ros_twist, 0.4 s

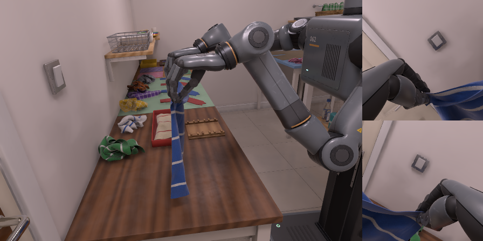R 637 -18 1124, 41 20 -89, 90 5 43, 0, tips 16 40 124, 24 51 125, 6 49 125, -13 48 121. L 629 219 1144, 50 2 -86, -86 -3 -50, 0, tips 16 -38 125, 24 -53 126, 6 -52 125, -13 -48 121. Base. Camera 632 783 1325, -1 -91 -41, -100 5 -8

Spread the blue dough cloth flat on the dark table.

right_twist: {linear: {x: 0.003, y: -0.002, z: 0.010}, angular: {x: -0.27, y: -0.15, z: -0.19}}
right_gripper: {position: 0.000}
right_thumb: {thumb_x: 0.000, thumb_y: 0.000, thumb_z: 0.000}
right_index: {index_x: 0.000, index_y: 0.000, index_z: 0.000}
right_middle: {middle_x: 0.000, middle_y: 0.000, middle_z: 0.000}
right_ring: {ring_x: 0.000, ring_y: 0.000, ring_z: 0.000}
left_twist: {linear: {x: 0.002, y: 0.002, z: -0.017}, angular: {x: 0.00, y: 0.00, z: -0.02}}
left_gripper: {position: 0.000}
left_thumb: {thumb_x: 0.000, thumb_y: 0.000, thumb_z: 0.000}
left_index: {index_x: 0.000, index_y: 0.000, index_z: 0.000}
left_middle: {middle_x: 0.000, middle_y: 0.000, middle_z: 0.000}
left_ring: {ring_x: 0.000, ring_y: 0.000, ring_z: 0.000}
cmd_vel: {linear: {x: 0.000, y: 0.000}, angular: {z: 0.000}}
